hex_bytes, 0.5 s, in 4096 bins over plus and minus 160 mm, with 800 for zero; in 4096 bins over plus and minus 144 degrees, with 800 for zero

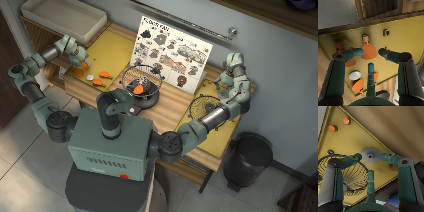R 427 1337 985, 0 100 0, 94 0 -34, 50, tips 0 -33 147, 29 16 146, -28 16 147. L -362 1336 1155, 17 93 33, 10 -35 93, 41, tips 0 29 146, 25 -14 146, -25 -14 147. Base. Camera 2167, 4 84 54, 100 -5 0

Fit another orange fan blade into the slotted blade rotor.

800800800800800800A578008008008008008008008008007F37668FC8047FC80CB41800800800800800800800800800800800800
